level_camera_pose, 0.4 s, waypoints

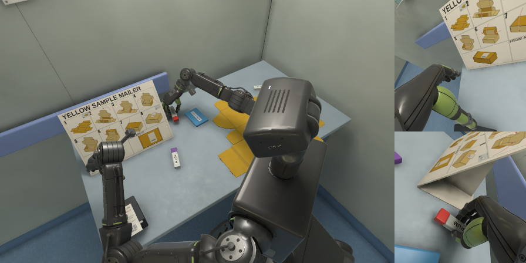R -171 867 903, -2 100 -1, -92 -2 -38, 22, tips 17 29 124, 20 66 126, 4 66 125, -12 65 122, -27 62 109. L -359 729 460, 0 100 0, 87 0 -48, 96, tips 15 12 123, 21 -106 124, 4 -106 125, -13 -107 122, -28 -104 102. Base. Camera 1687, -4 75 66, 100 5 0
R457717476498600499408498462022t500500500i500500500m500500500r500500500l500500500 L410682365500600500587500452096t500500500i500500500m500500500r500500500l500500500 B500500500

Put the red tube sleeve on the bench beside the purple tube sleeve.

R457713475498600499408498461008t499526490i500484495m500493497r500497499
